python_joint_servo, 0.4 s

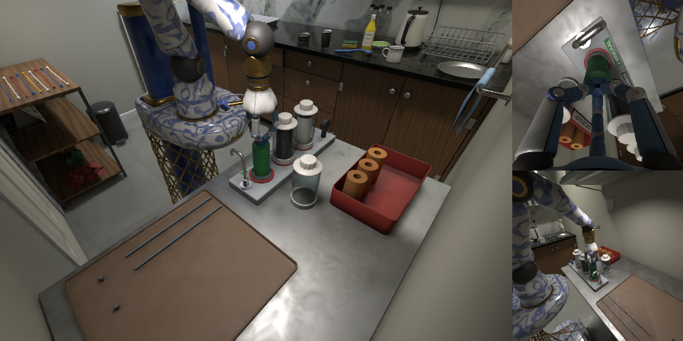R joints 68 25 74 123 -30 53 -94, 412 -29 180, 0 1 -100, -46 89 1, 10, tips 0 -13 146, 11 6 146, -11 6 146. Torso joints 578. Base. Camera 818 -453 582, -53 52 -67, 73 69 -4
arm.servo_j([1.184, 0.441, 1.295, 2.152, -0.528, 0.933, -1.634])
arm.gripper.move(0.010)
arm.move_thumb(0.000, -0.013, 0.146)
arm.move_index(0.011, 0.006, 0.146)
arm.move_middle(-0.011, 0.006, 0.146)
torso.move(0.578)
base.move(0.000, 0.000, 0.000)

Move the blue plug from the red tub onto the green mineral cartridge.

arm.servo_j([1.155, 0.456, 1.262, 2.164, -0.553, 0.909, -1.615])
arm.gripper.move(0.000)
arm.move_thumb(0.000, -0.002, 0.141)
arm.move_index(-0.004, -0.001, 0.137)
arm.move_middle(0.004, -0.001, 0.137)
